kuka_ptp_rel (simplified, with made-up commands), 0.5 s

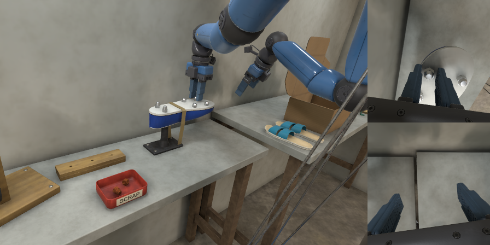R joints 25 -10 122 0 -84 156, 432 -383 193, 43 -21 -88, -7 -98 20, 94. L joints -41 46 42 0 -88 124, 537 -176 165, 0 0 -100, -99 11 0, 26. Torso joints 760. Camera 36 544 431, 55 -73 -40, -77 -64 10

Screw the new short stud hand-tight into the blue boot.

L: PTP_REL {A1 0.00, A2 0.14, A3 -0.37, A4 0.01, A5 0.15, A6 -6.74}
L: GRIP(0.0)
